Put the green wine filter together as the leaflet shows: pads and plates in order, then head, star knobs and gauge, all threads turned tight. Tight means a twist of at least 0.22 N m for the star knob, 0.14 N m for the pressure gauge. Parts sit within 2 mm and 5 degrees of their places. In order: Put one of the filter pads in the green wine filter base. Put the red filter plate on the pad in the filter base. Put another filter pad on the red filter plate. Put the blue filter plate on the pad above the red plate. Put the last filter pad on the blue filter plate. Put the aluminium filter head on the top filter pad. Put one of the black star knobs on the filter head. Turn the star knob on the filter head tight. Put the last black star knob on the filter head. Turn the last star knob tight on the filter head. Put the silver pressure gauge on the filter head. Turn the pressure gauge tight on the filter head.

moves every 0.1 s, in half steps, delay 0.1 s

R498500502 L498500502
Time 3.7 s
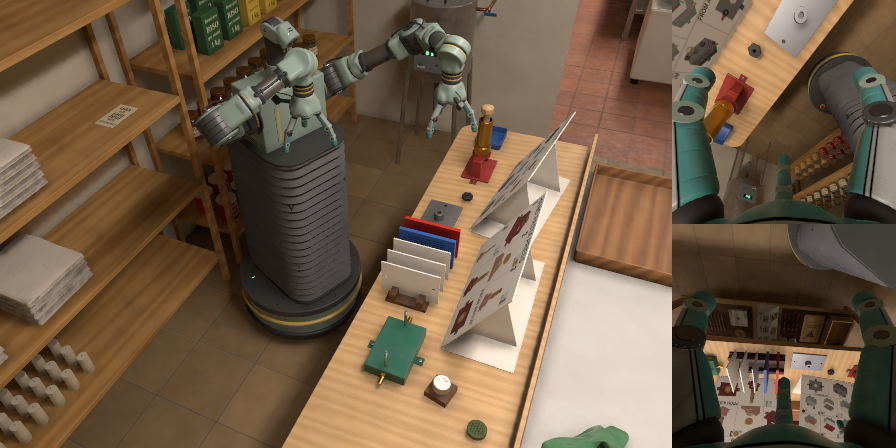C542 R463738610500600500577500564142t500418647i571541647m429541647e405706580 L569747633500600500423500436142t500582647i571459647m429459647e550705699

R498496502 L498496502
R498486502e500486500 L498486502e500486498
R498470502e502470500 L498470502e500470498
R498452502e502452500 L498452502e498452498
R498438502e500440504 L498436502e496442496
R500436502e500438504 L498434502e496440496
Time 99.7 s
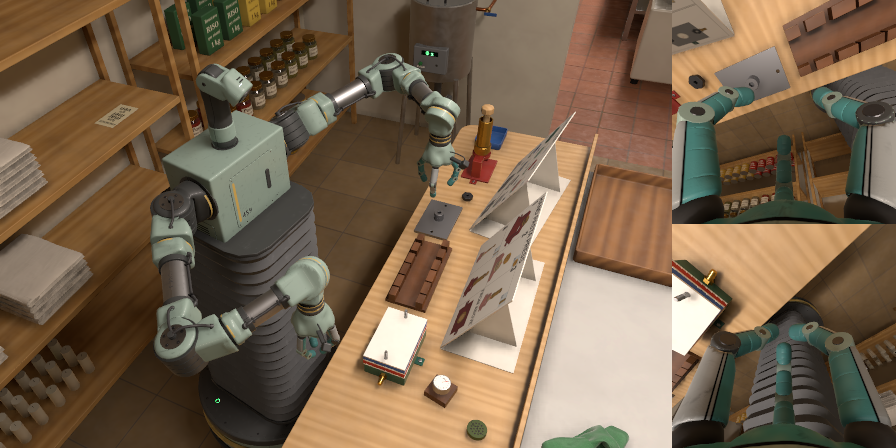C542 R470777450500600500401500516014t500485647i513508647m487508646e407734422 L556770587499600500473500404070t500543647i537478647m463479647e524710649

L529634584500454498500
L523622571500460498500
L516604554500468498500
L509568531
L504536515
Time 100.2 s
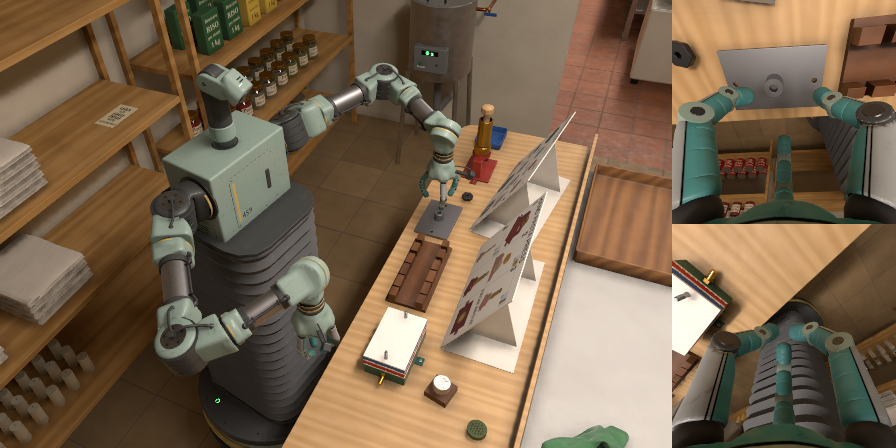C542 R470777450500600500401500516014t500485647i513508647m487508646e407734422 L562796603500600500503500400070t500543647i537478647m463479647e520721657

hold
hold
hold
L500526504t500496500i496502500m504502500
L501552506t500488500i490506500m511506500e507504487
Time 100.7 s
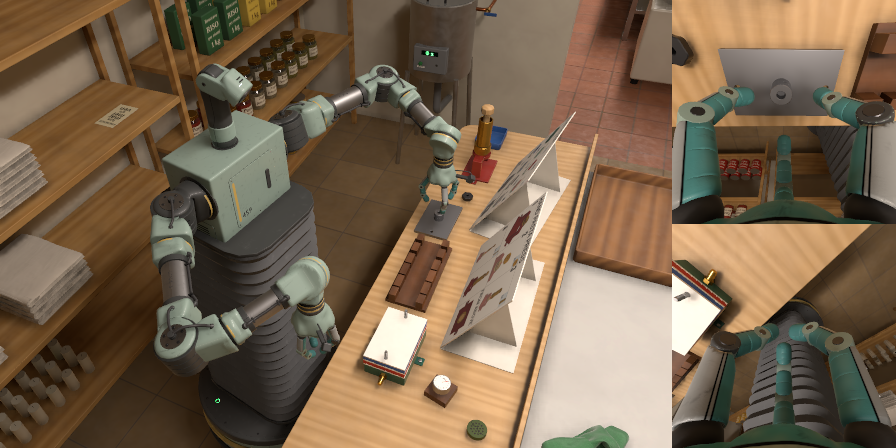C542 R470777450500600500401500516014t500485647i513508647m487508646e407734422 L563800605500600500506500400070t500543647i537478647m463479647e520722657

L501572506t500488500i490506500
L502570504t500487500i489506500m511506500
L500554504t500487500i489506500m511506500
L498536502t500487500i489506500m511506500
Lt500494500i489507500m510506500
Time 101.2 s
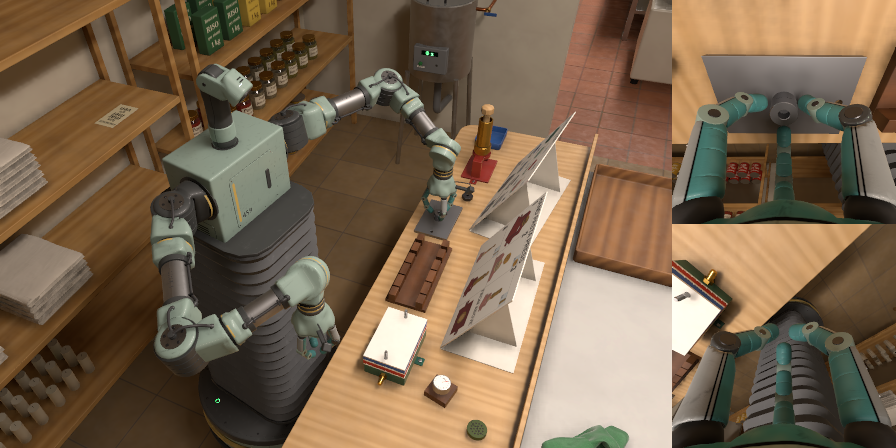C542 R470777450500600500401500516014t500485647i513508647m487508646e407734422 L564813606500600500506500400034t500523647i523487647m478487647e522724654

Lt500500499i495503499m501501499
L498504502t500495498i496503498m505503498
Lt500489496i491505494m511506494
Lt500485494i486508492m516509492
Li485508492m517510491
L498502502
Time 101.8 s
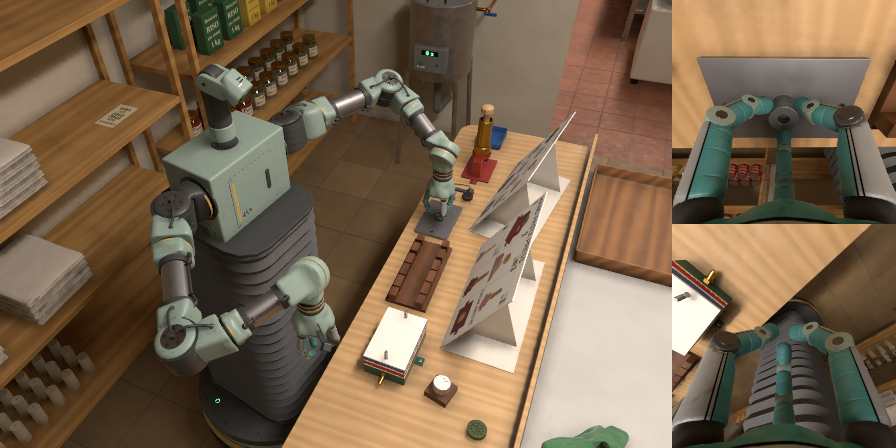C542 R470777450500600500401500516014t500485647i513508647m487508646e407734422 L564814605500600500506500400027t500520647i519489646m481489647e522725654

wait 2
R473500475 L498482502
R445500446 L496462500
R411502410 L490440485
R391502390 L480426462
R389502388 L462426425
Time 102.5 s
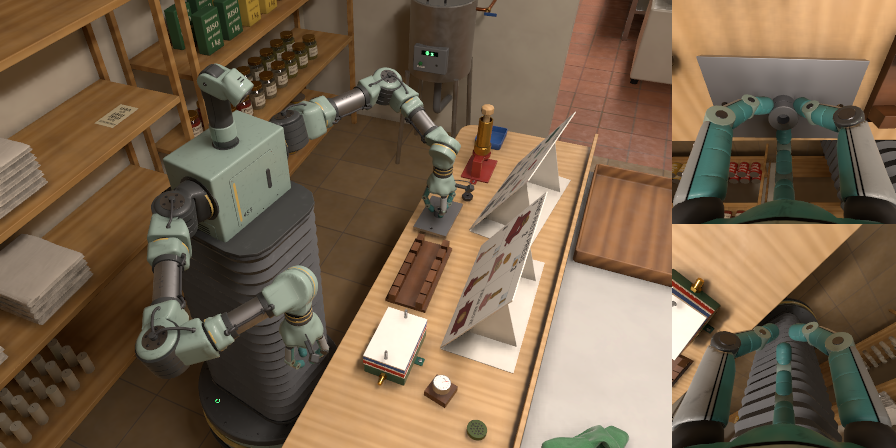C542 R459777439500600500401500516014t500485647i513508647m487508646e393732419 L563807604500600500506500400027t500520647i519489646m481489647e521723655

R404502403 L447434394
R438502437 L434448368e545472434
R467502468 L427458355e553470417
L422464349e560470396
L422466347e559474386
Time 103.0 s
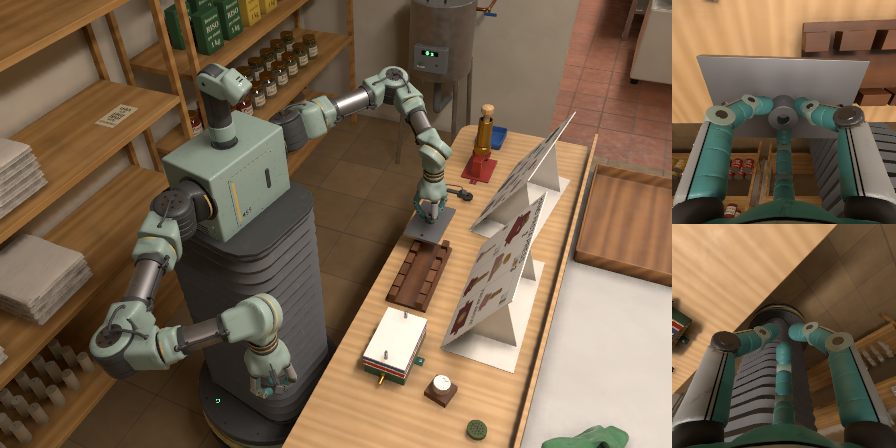C542 R447777426500600500401500516014t500485647i513508647m487508646e378730419 L552797582501600500506500400026t500520647i519489646m481489647e527719647

L420466347e554470373
L420466349
L420464349
L420462349
L420464349
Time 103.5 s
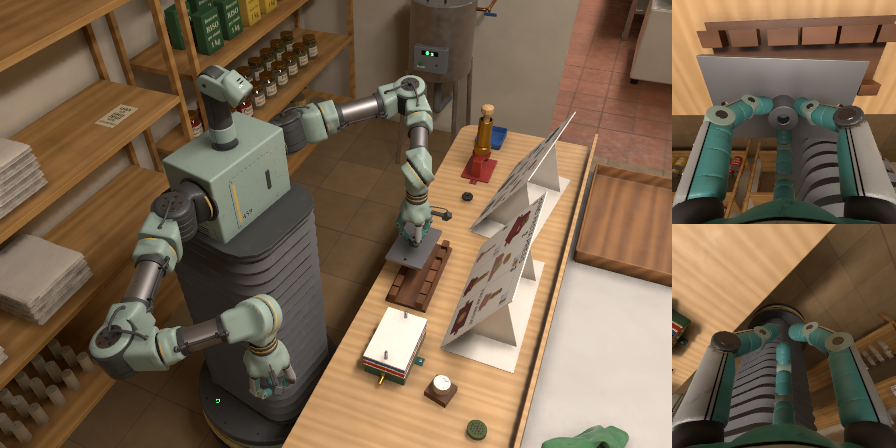C542 R446777426500600500401500516014t500485647i513508647m487508646e377730419 L534790548501600501506501400026t500520647i519489646m481489647e539713615

L420466349498498500500
L420466347
L420468347i484507493
L420470347
L422470349
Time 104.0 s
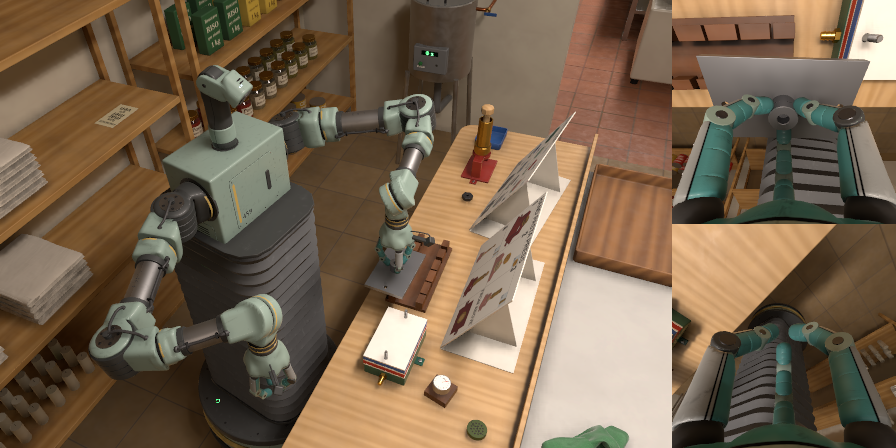C542 R446777426500600500401500516014t500485647i513508647m487508646e377730419 L520785520501600500507500400027t500520647i519489646m481489647e539710589

L422474349
L424478351
L430490370
L441500393
L463506434
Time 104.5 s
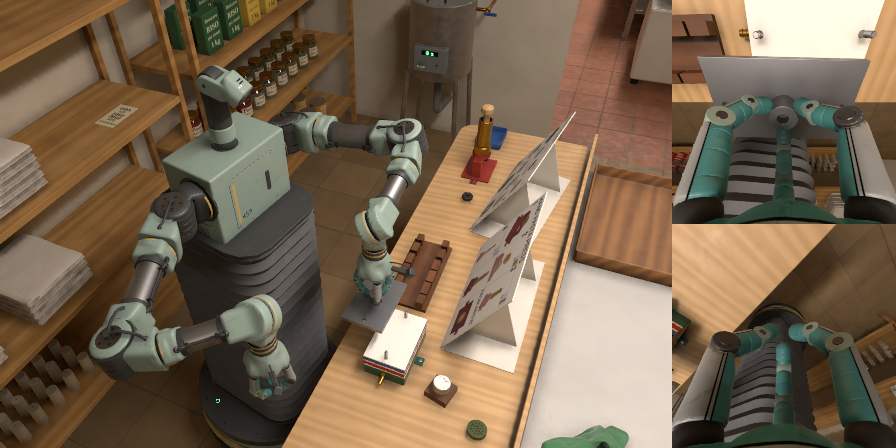C542 R446777425500600500401500516014t500485647i513508647m487508646e377730419 L505781490501600501507500400027t500520647i519489647m481489647e530709557

L481504468
hold
hold
hold
hold
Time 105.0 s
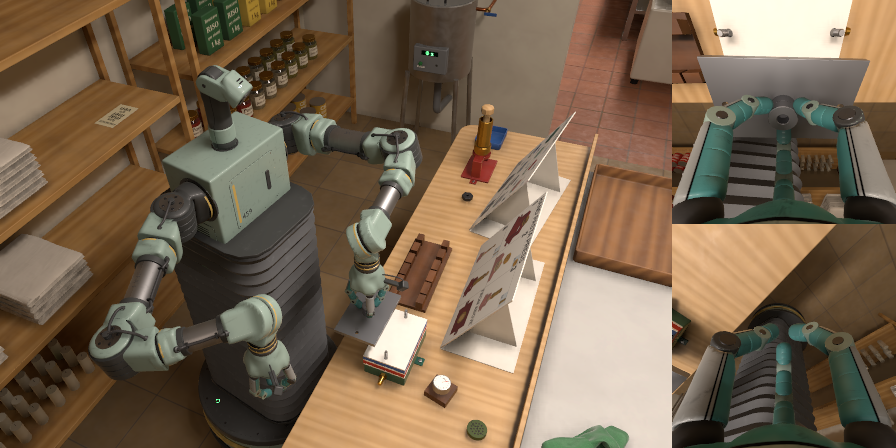C542 R446777426500600500401500516014t500485647i513508647m487508646e377730419 L501782483501600500507500400027t500520647i519489647m481489647e525710548

hold
hold
R500500504 L501496506
hold
hold
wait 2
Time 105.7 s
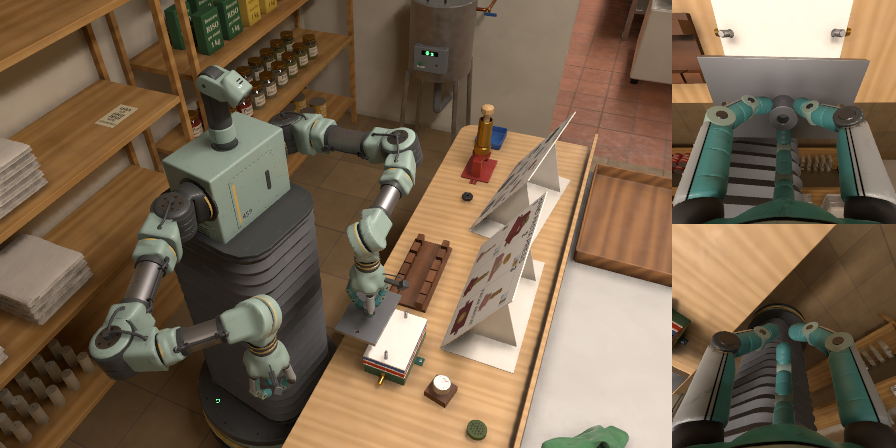C542 R446777426500600500401500516014t500485647i513508647m487508646e377730419 L501782484501600500507500400027t500520647i519489647m481489647e525710549

L523498492500498502500
L544500483500498504500
L565502475499498506500
L569504475499498506500i483508492m517509492
L565506477497498506500
L556508480497498506500
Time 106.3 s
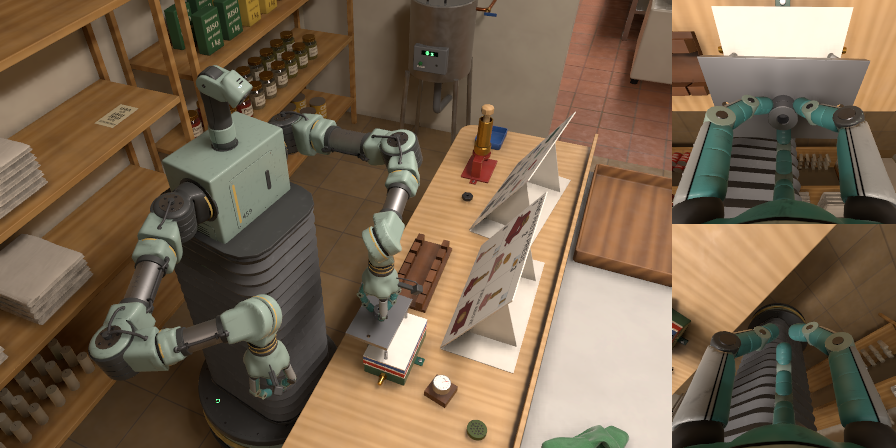C542 R446777426500600500401500516014t500485647i513508647m487508646e377730419 L510782480498600500508500400027t500520647i519489647m481489647e525712548

L542512484498498504500
L531514489
L517514496
L508514499
L502512500
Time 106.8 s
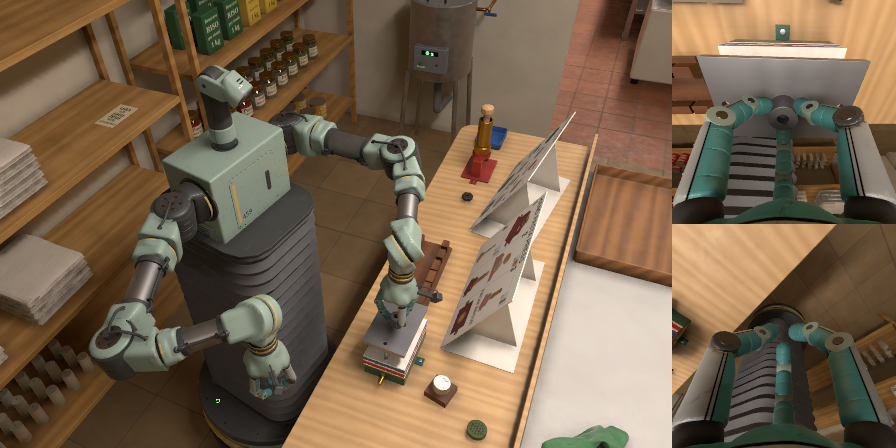C542 R446777426500600500401500516014t500485647i513508647m487508646e377730419 L518785476495600499510500400027t500520647i518489647m481488647e524715547

L500512502
L500514502
L500516504
L500518504
L498518504
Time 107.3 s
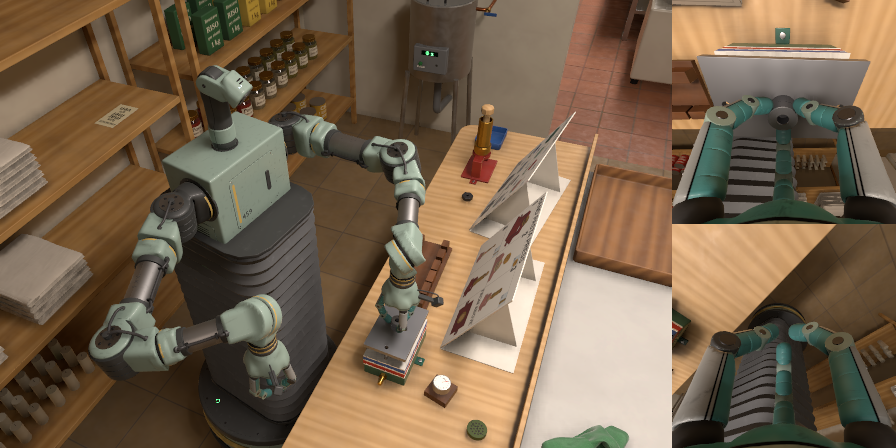C542 R446777426500600500401500516014t500485647i513508647m487508646e377730419 L519789476495600499510499400027t500520647i518489647m481488647e524718546

hold
hold
hold
hold
L502500504
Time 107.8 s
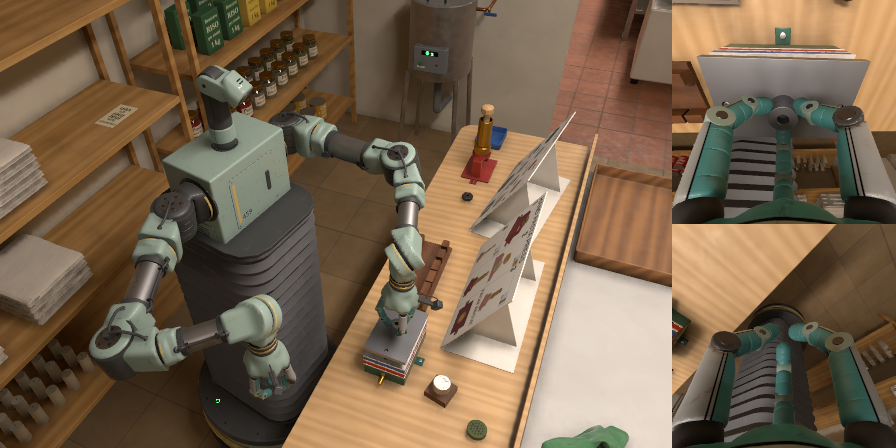C542 R446777426500600500401500516014t500485647i513508647m487508646e377730419 L519791476495600499510499400027t500520647i518489647m481488647e525719546

L504506504
L504512504
L502516504
L498516502500500496500
L496516502503500494500t500489495i483507491m517510491
L494514501503500490500
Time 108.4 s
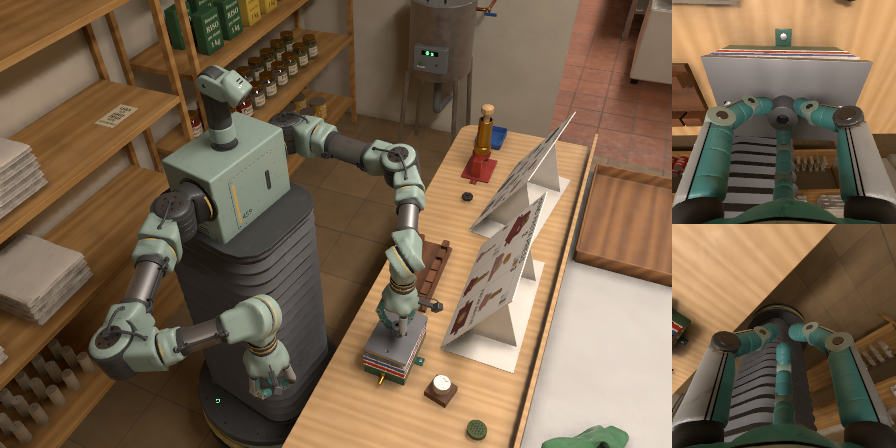C542 R446777426500600500401500516014t500485647i513508647m487508646e377730419 L519794476496600499510499400027t500519646i518489647m481488647e525721546

L494510501
L496504502501500494500
R500498504
L498498504500500498500
hold
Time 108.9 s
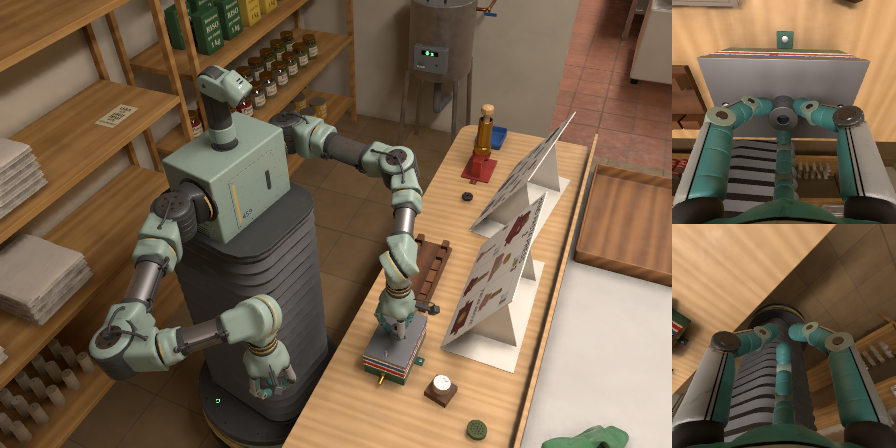C542 R446777426500600500401500516014t500485647i513508647m487508646e377730419 L519796476500600500510500400027t500520647i518488647m480489647e523721544

hold
L498502502t500491497i488506494m513507494
Lt500497499i496502498m505503498
Lt500501500i501500500m499500500
Lt500502500i501499500m498499500
Lt500503500i502498500m497499500
Lt500504500i503498500m496498500
Lt500512500i510494500m491495500
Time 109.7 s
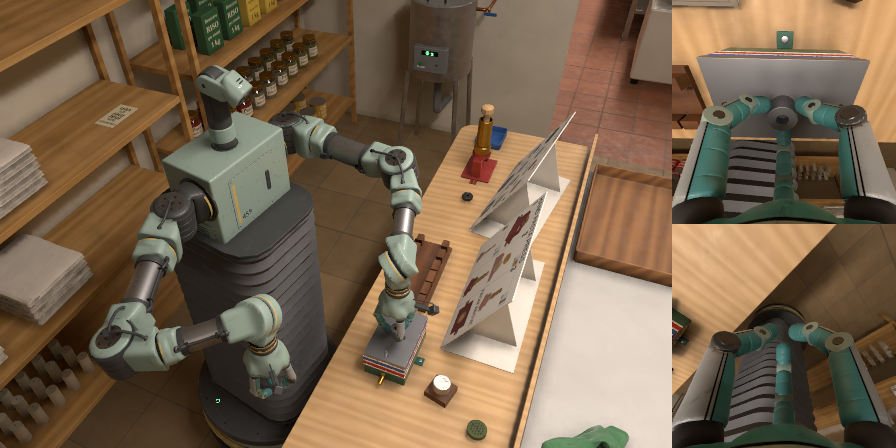C542 R446777426500600500401500516014t500485647i513508647m487508646e377730419 L518796476501600500510500400033t500523647i521487647m478487647e523721544

Lt500519500i516492500m485491500
L500500504t500519500i516492500m485492500
Lm490494499
hold
hold
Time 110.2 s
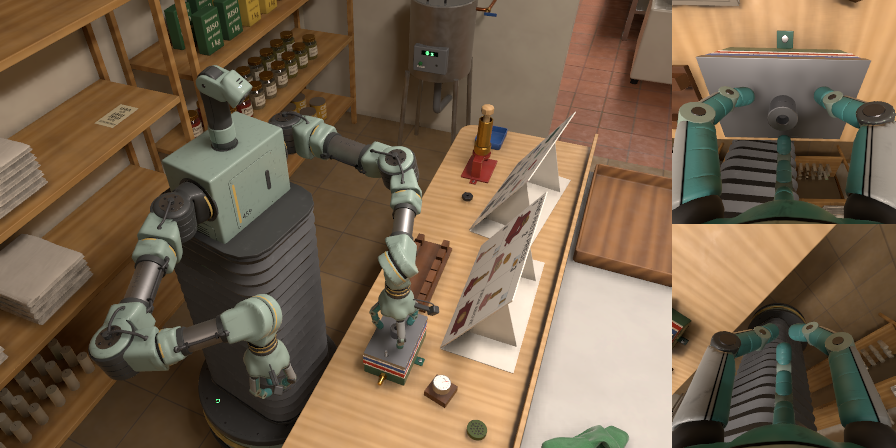C542 R446777426500600500401500516014t500485647i513508647m487508646e377730419 L518796476501600501510500400073t500545647i538478647m462478647e523721544

L500496502
L500474502
L501448506500498500500
L511438529500490500500
L524446559500480500500
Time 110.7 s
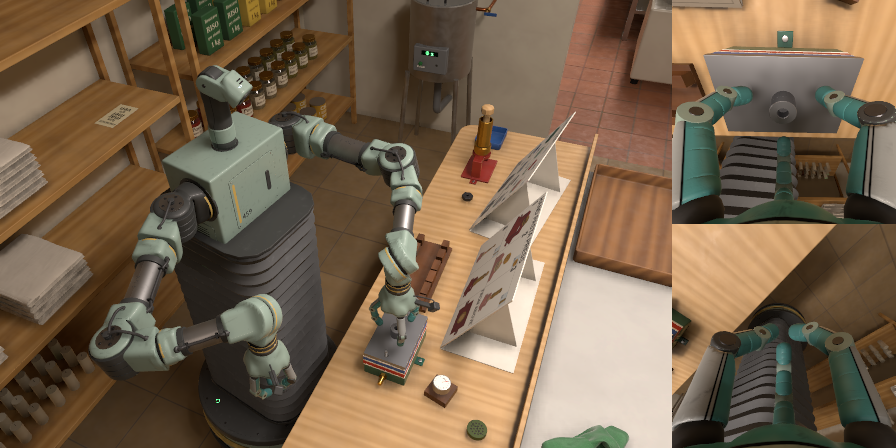C542 R446777426500600500401500516014t500485647i513508647m487508646e378730419 L519792476501600500510500401075t500545647i539477647m461477646e523719544

L544466599500468500500
L559484629498458500500
L568498650500452500500
L571508661500448500500
L571512663500448500500
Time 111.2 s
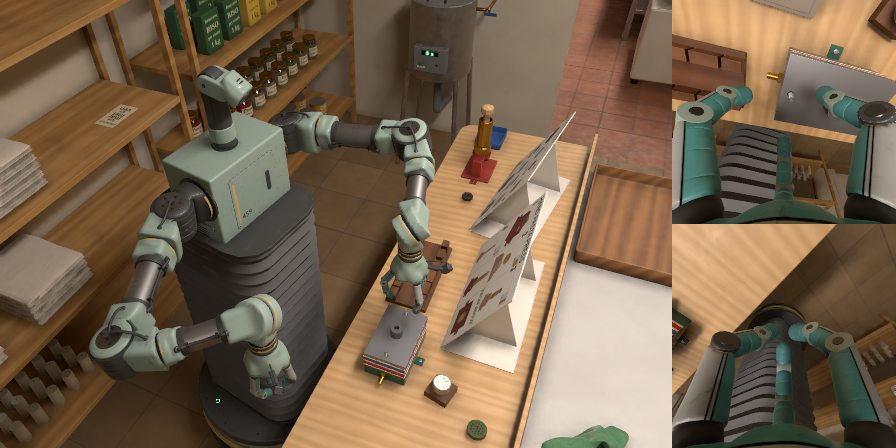C542 R446777426500600500401500516014t500485647i513508647m487508646e377730419 L530786501501600500538500407075t500545647i539477647m461477646e536713569

L571514663500448500500
L571514663500448502500
L571516663500450502500
L571516663502450500500
L571516661502450500500
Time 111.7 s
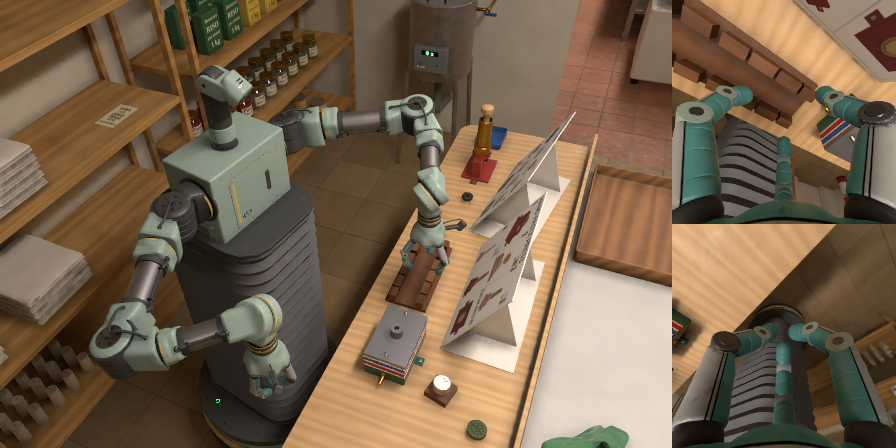C542 R446777426500600500401500516014t500485647i513508647m487508646e377730419 L544789530500600499566499425075t500545647i539477647m461477646e540715596

L571514661502448500500
L571514661500448500500
L571514661500448500500
L571516663500450500500
L571516661500450500500
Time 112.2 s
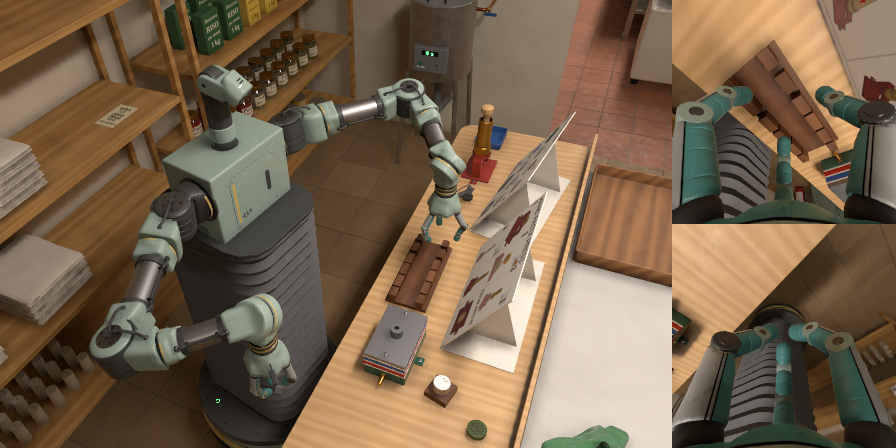C542 R446777426500600500401500516014t500485647i513508647m487508646e377730419 L559792562500600500588500453075t500545647i539477647m461477646e537718625

L571516661500450500500
L571514661502448500500e459510580
L571514661502448500500e463508566
L571514661502448498500e468504553
L571516661500450498500
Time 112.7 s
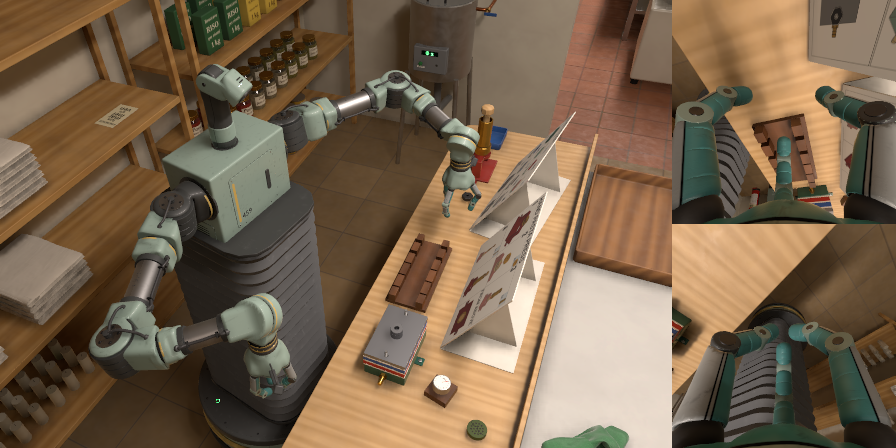C542 R446777426500600500401500516014t500485647i513508647m487508646e378730419 L574794595500600500599500487075t500545647i539477647m461477646e529721644

L571520661500450498500
L568524654500450500500
L558536633502454500500
L545540605502462498500
L527532565502476498500
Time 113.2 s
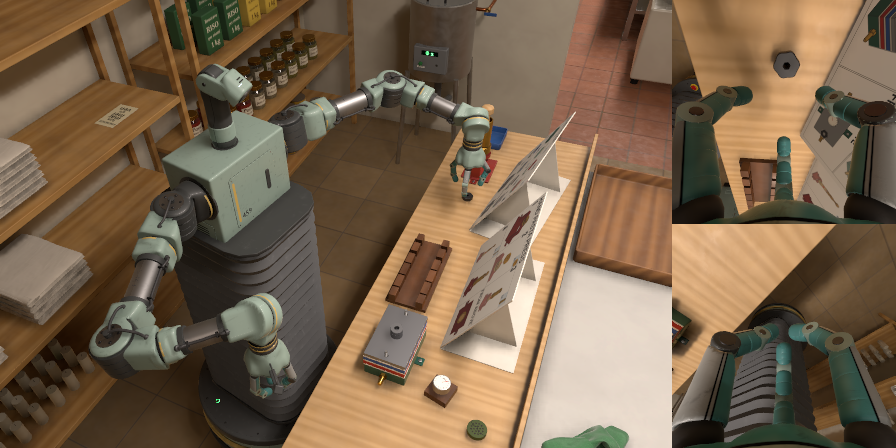C542 R446777426500600500401500516014t500485647i513508647m487508646e378730419 L589800625499600500598501522075t500545647i539477647m461477646e525724650

hold
L503506510500496498500
hold
hold
hold
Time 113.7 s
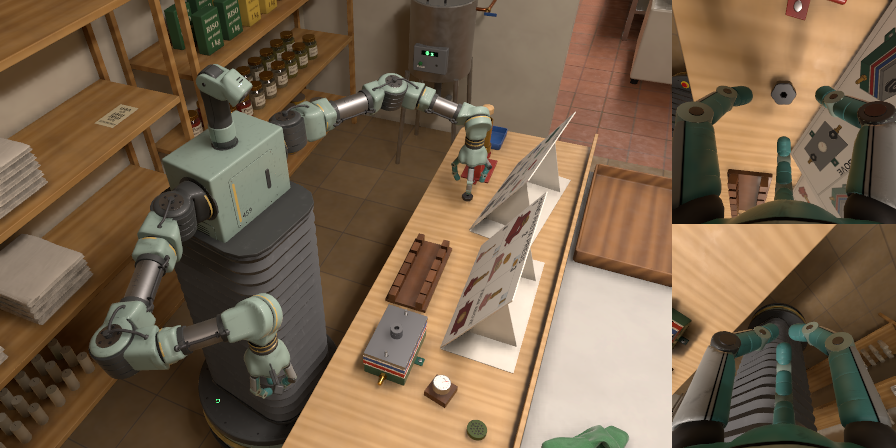C542 R446777426500600500401500516014t500485647i513508647m487508646e378730419 L591803631500600500596500529075t500545647i539477647m461477646e526726649

hold
hold
L496500498
L496500496
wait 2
L498500500
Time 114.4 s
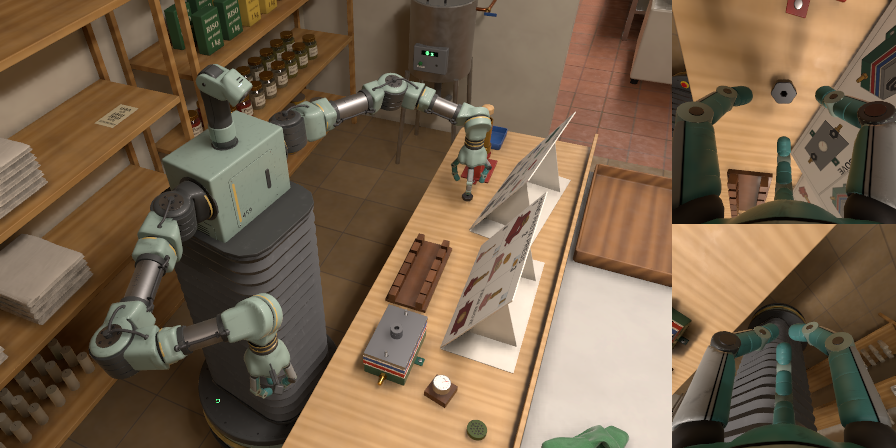C542 R446777426500600500401500516014t500485647i513508647m487508646e378730419 L591803630500600500596500529075t500545647i539477647m461477646e526726649

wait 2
L498528502t500491499i493505499m507504500
L496554504t500488499i490506499m510506500
L496574504t500488500i489506500m510506500
L498572502500502500500t500488500i490506500m510506500
L498554502t500489500i490506500m510506500
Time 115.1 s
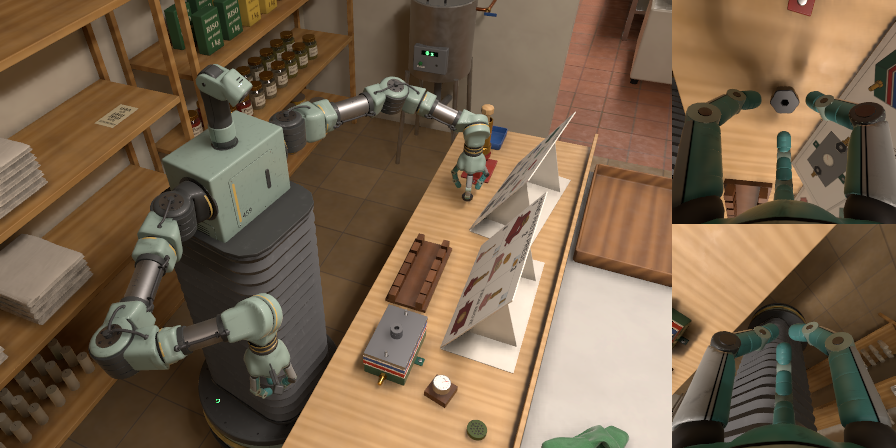C542 R447777426500600500401500516014t500485647i513508647m487508646e378730419 L591811631500600500596500529052t500533647i529483646m470483646e526728648

L498536500t500488500i490506500m510506500
Lt500495500i490505500m510506500
L498508502t500498499i497502498m504502498
Lt500492496i489506494m511506494
Lt500486493i482510490m518510490
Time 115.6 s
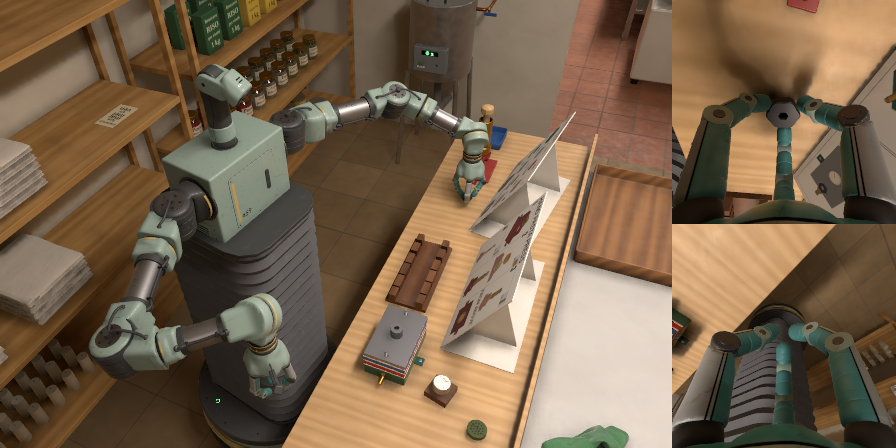C542 R446777426500600500401500516014t500485647i513508647m487508646e378730419 L591816631500600500596500529034t500524647i522488647m478487647e527731646

Lt500485493i481510490m519511490
hold
Lt500487494
Lm519510491
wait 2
L498484502
L496464500500498500500
L491442489500496500500
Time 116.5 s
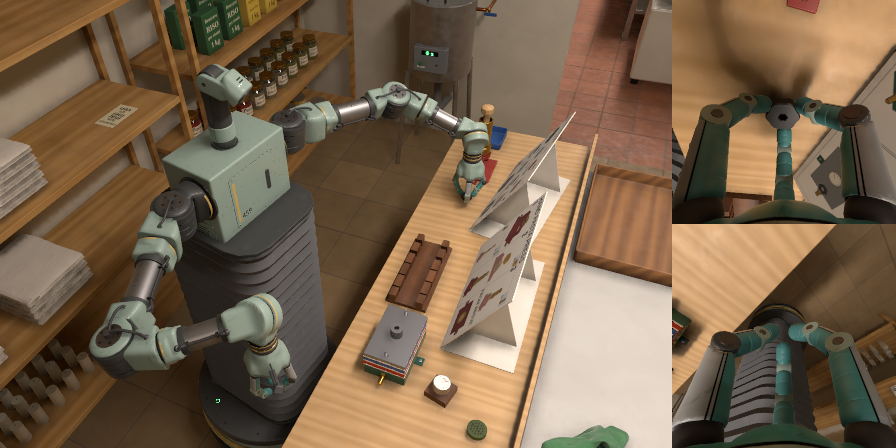C542 R447777426500600500401500516014t500485647i513508647m487508646e378730419 L591815631500600500596500529032t500522645i521489646m478488646e527731647

L483432472500490500500
L470430438500484500500
L456436409500476500500
L445450379500472500500
L436464364500470500500e507482487
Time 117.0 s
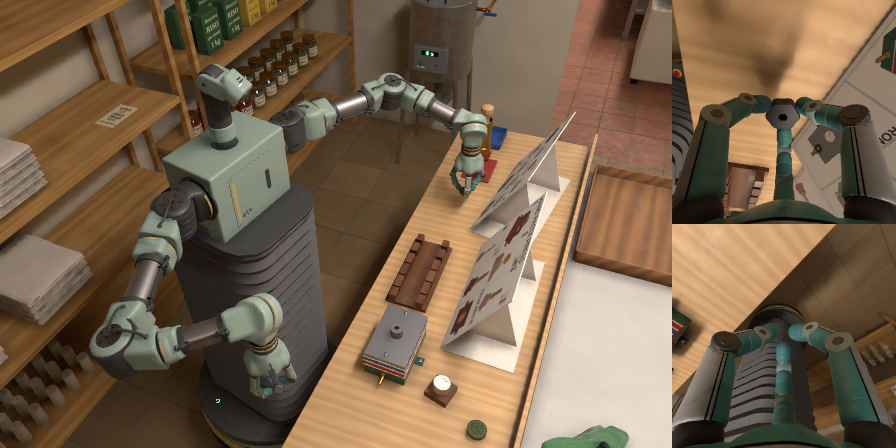C542 R446777426500600500401500516014t500485647i513508647m487508646e378730419 L586803620500600500593500538032t500522645i521489646m478488646e525726650

L433472356500468502500i481509491e517482472
L429476354500468502500
L429476354500466502500
L429478354498466500500
L429476354498466500500
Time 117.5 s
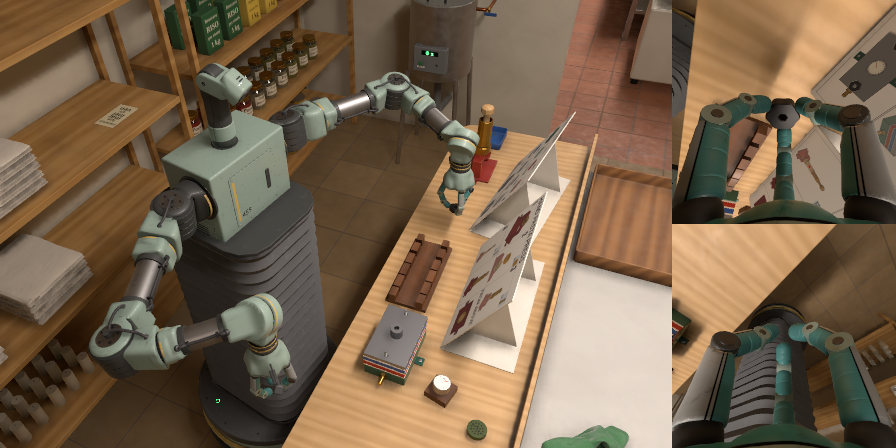C542 R447777426500600500401500516014t500485647i513508647m487508646e378730419 L573797592500600501582500557032t500522645i521488646m478488646e528723645

L429478354498466500500
L429476354500466500500e540490410
L431478354500466500500e539486400
L431476354500466502500
L429478354500466502500
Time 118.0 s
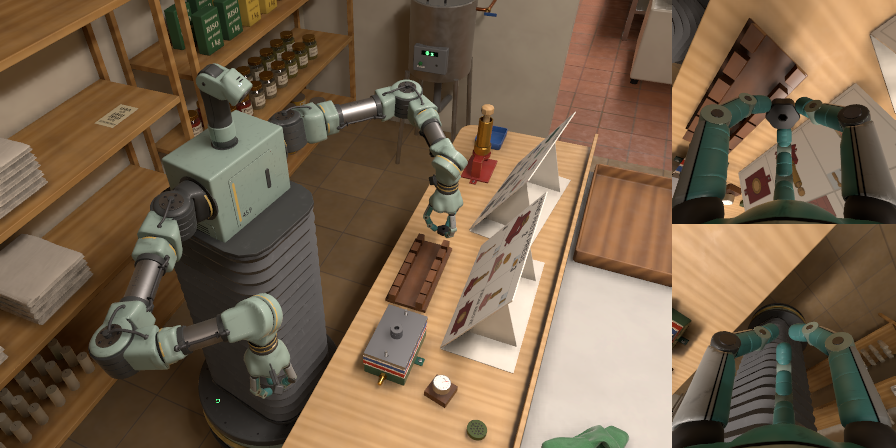C542 R446777426500600500401500516014t500485647i513508647m487508646e378730419 L559792562501600500566499575032t500522645i521488646m478488646e536721629

L429476354498466502500i480508491
L429478354498468500500
L431478356498468500500
L431478354500466500500m520509490
L431478354500466500500
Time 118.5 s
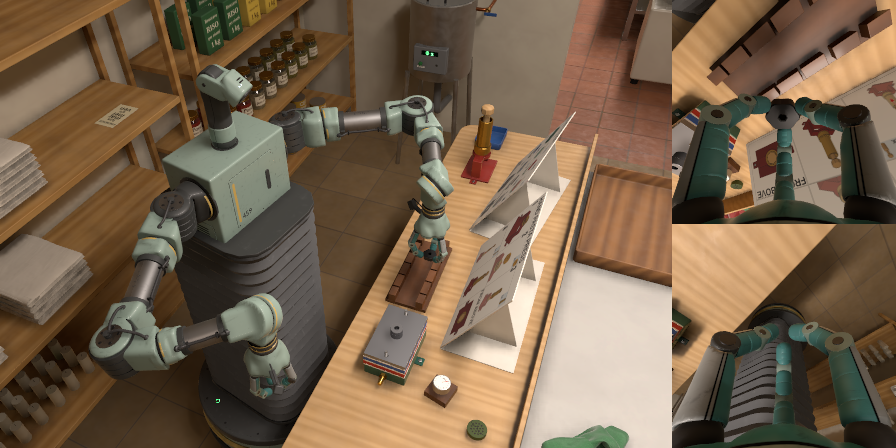C542 R446777426500600500401500516014t500485647i513508647m487508646e378730419 L545788532500600500547500588032t500522645i521488646m478488646e541720604

L429478354500466500500
L429478356498468500500
L433482360498468500500
L441490377498472500500
L450498400498478500500
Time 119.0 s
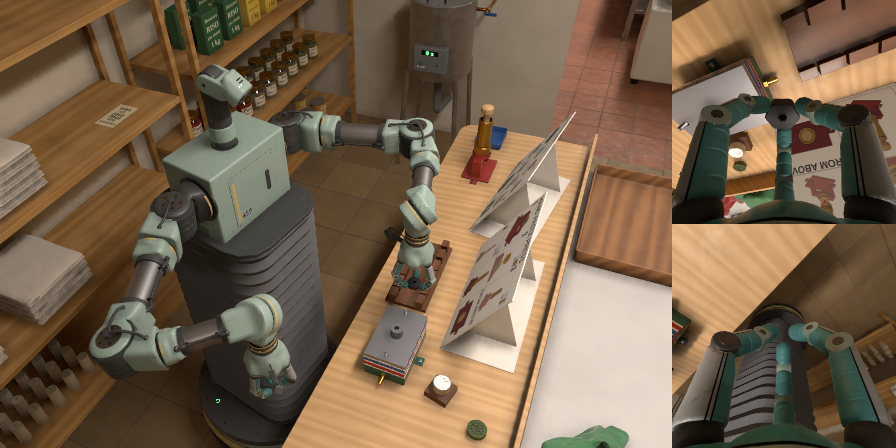C542 R446777426500600500401500516014t500485647i513508647m487508646e378730419 L531783502500600500525500597032t500522645i521487646m478488646e538720575

L469502436498486500500
L483502468
hold
hold
hold
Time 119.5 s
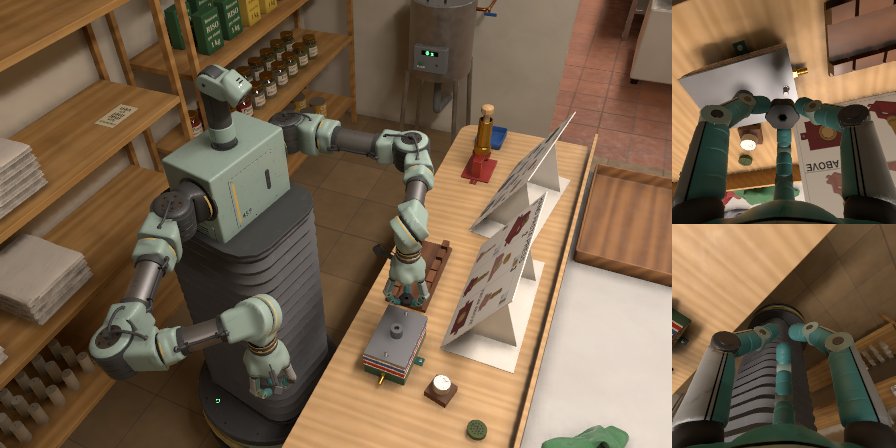C542 R446777426500600500401500516014t500485647i513508647m487508646e377730419 L525783492500600500517500599032t500522645i521487646m478487646e533721561

hold
hold
hold
L501500506
Lt500488495m521509490
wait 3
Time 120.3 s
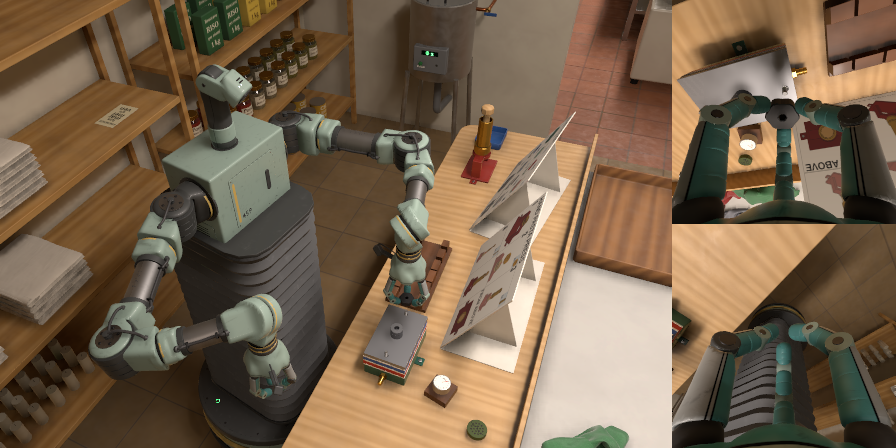C542 R446777426500600500401500516014t500485647i513508647m487508646e377730419 L526784492500600500517500598032t500522645i521488646m478487646e534721562

L499508506
L499516508
L499524510
L499526508
L497526506
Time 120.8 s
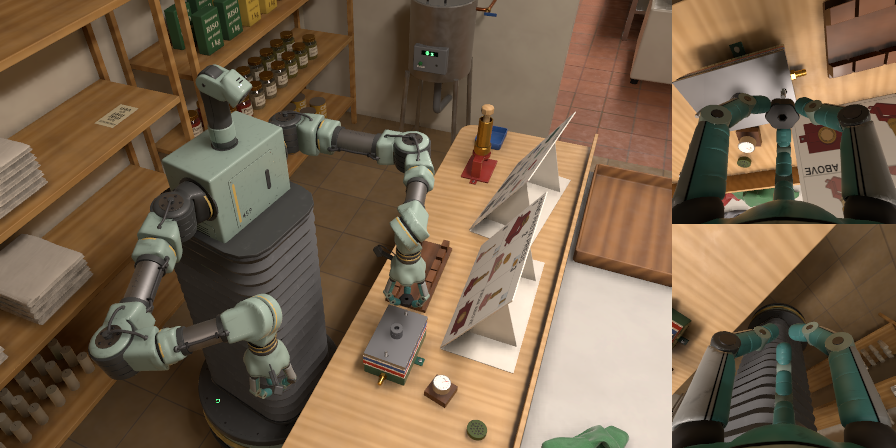C542 R446777426500600500401500516014t500485647i513508647m487508646e377730419 L526786493500600500517500598032t500522645i521488646m478487646e534722563

L498526504
L498526502
L500526502
L500526502
L500524502
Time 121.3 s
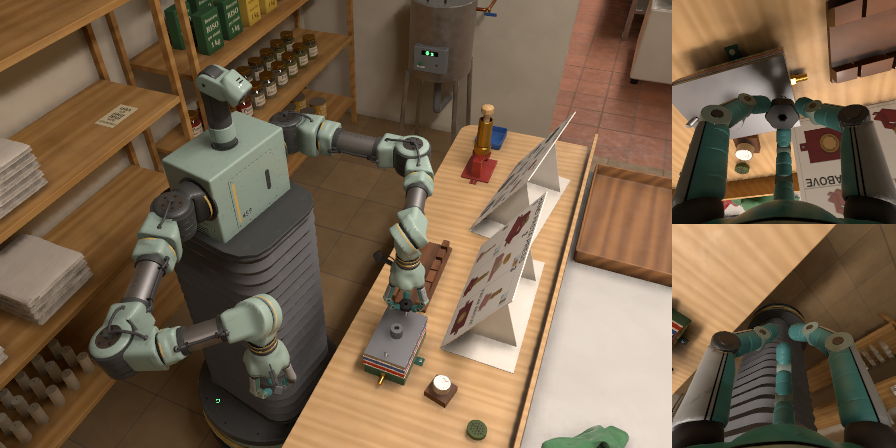C542 R446777426500600500401500516014t500485647i513508647m487508646e377730419 L526791493500600500517500598032t500522645i521488646m478487646e534726563

L500524502
L498522504
L498516504
L500508504500510500500
L500502504500552500500
